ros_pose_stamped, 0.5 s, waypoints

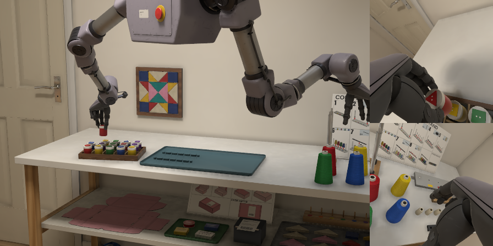R 575 -267 262, 0 0 -100, 100 0 0, 96, tips 15 -12 123, 26 105 124, 5 106 125, -16 106 122, -40 102 103. L 159 766 123, 0 0 -100, -5 -100 0, 31, tips 14 -22 125, 22 -68 126, 5 -67 125, -12 -43 56, -28 -40 50. Base. Camera -960 -1298 610, 60 78 -20, 79 -61 0
right_pose: {position: {x: 0.5754, y: -0.2672, z: 0.2623}, orientation: {x: -0.707, y: -0.707, z: 0.000, w: 0.000}}
right_gripper: {position: 0.0960}
right_thumb: {thumb_x: 0.0150, thumb_y: -0.0120, thumb_z: 0.1231}
right_index: {index_x: 0.0259, index_y: 0.1054, index_z: 0.1244}
right_middle: {middle_x: 0.0050, middle_y: 0.1063, middle_z: 0.1253}
right_ring: {ring_x: -0.0161, ring_y: 0.1062, ring_z: 0.1217}
right_little: {little_x: -0.0397, little_y: 0.1020, little_z: 0.1032}
left_pose: {position: {x: 0.1587, y: 0.7660, z: 0.1231}, orientation: {x: 1.000, y: -0.027, z: -0.001, w: 0.002}}
left_gripper: {position: 0.0306}
left_thumb: {thumb_x: 0.0145, thumb_y: -0.0219, thumb_z: 0.1247}
left_index: {index_x: 0.0223, index_y: -0.0677, index_z: 0.1263}
left_middle: {middle_x: 0.0050, middle_y: -0.0674, middle_z: 0.1247}
left_ring: {ring_x: -0.0118, ring_y: -0.0426, ring_z: 0.0556}
left_little: {little_x: -0.0278, little_y: -0.0405, little_z: 0.0504}
base: {forward: 0.0000, left: 0.0000, turn_left: 0.000}

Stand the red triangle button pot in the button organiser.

right_pose: {position: {x: 0.5755, y: -0.2674, z: 0.2624}, orientation: {x: -0.707, y: -0.707, z: 0.000, w: 0.000}}
left_pose: {position: {x: 0.1300, y: 0.7954, z: 0.1082}, orientation: {x: 0.998, y: 0.055, z: 0.000, w: -0.002}}
left_gripper: {position: 0.0156}
left_thumb: {thumb_x: 0.0164, thumb_y: -0.0361, thumb_z: 0.1217}
left_index: {index_x: 0.0213, index_y: -0.0582, index_z: 0.1233}
left_middle: {middle_x: 0.0050, middle_y: -0.0644, middle_z: 0.1241}
left_ring: {ring_x: -0.0116, ring_y: -0.0426, ring_z: 0.0556}
left_little: {little_x: -0.0275, little_y: -0.0401, little_z: 0.0507}
base: {forward: 0.0000, left: 0.0001, turn_left: 0.000}
